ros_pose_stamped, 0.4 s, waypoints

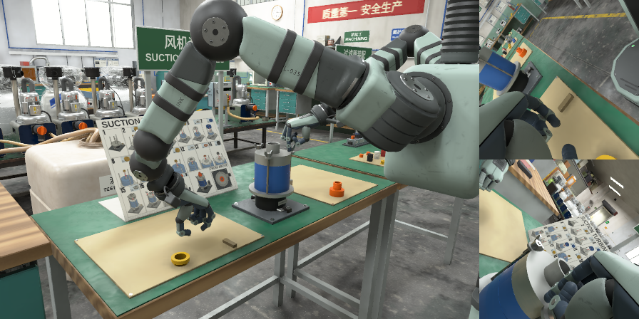R 464 -28 184, 21 21 -95, 65 70 30, 0, tips 18 37 67, 15 38 103, 5 37 62, -8 34 56. L 413 351 57, 0 0 -100, 4 100 0, 15, tips 14 -20 90, 14 -59 92, 6 -37 63, -8 -34 55. Base. Camera -164 769 416, 70 -67 -26, -69 -73 1
right_pose: {position: {x: 0.4643, y: -0.0282, z: 0.1843}, orientation: {x: 0.361, y: 0.920, z: 0.140, w: 0.059}}
right_gripper: {position: 0.0000}
right_thumb: {thumb_x: 0.0177, thumb_y: 0.0371, thumb_z: 0.0673}
right_index: {index_x: 0.0149, index_y: 0.0381, index_z: 0.1033}
right_middle: {middle_x: 0.0052, middle_y: 0.0369, middle_z: 0.0623}
right_ring: {ring_x: -0.0082, ring_y: 0.0335, ring_z: 0.0558}
left_pose: {position: {x: 0.4134, y: 0.3512, z: 0.0574}, orientation: {x: 0.019, y: 1.000, z: -0.001, w: 0.002}}
left_gripper: {position: 0.0154}
left_thumb: {thumb_x: 0.0142, thumb_y: -0.0198, thumb_z: 0.0905}
left_index: {index_x: 0.0140, index_y: -0.0590, index_z: 0.0917}
left_middle: {middle_x: 0.0056, middle_y: -0.0366, middle_z: 0.0625}
left_ring: {ring_x: -0.0084, ring_y: -0.0342, ring_z: 0.0550}
base: {forward: 0.0000, left: 0.0000, turn_left: 0.000}

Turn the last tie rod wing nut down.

right_pose: {position: {x: 0.4809, y: -0.0376, z: 0.1834}, orientation: {x: 0.361, y: 0.920, z: 0.140, w: 0.059}}
right_thumb: {thumb_x: 0.0178, thumb_y: 0.0373, thumb_z: 0.0671}
right_index: {index_x: 0.0147, index_y: 0.0380, index_z: 0.1031}
right_middle: {middle_x: 0.0052, middle_y: 0.0369, middle_z: 0.0622}
right_ring: {ring_x: -0.0084, ring_y: 0.0329, ring_z: 0.0557}
left_pose: {position: {x: 0.4140, y: 0.3511, z: 0.0571}, orientation: {x: 0.019, y: 1.000, z: -0.001, w: 0.002}}
left_gripper: {position: 0.0157}
left_thumb: {thumb_x: 0.0143, thumb_y: -0.0198, thumb_z: 0.0906}
left_index: {index_x: 0.0140, index_y: -0.0593, index_z: 0.0915}
left_middle: {middle_x: 0.0056, middle_y: -0.0366, middle_z: 0.0622}
left_ring: {ring_x: -0.0084, ring_y: -0.0342, ring_z: 0.0551}
base: {forward: 0.0000, left: -0.0001, turn_left: 0.000}
